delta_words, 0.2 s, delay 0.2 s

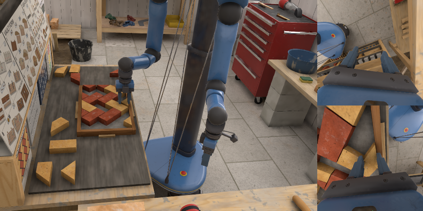R -102 900 1408, 0 100 0, 98 0 20, 38. L 298 880 975, 0 100 0, -37 0 -93, 66. Base. Camera 971, 5 54 84, 100 -10 0

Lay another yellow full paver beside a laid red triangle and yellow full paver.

R up 1 tipaway 0 open 11 L right 0 B500500500
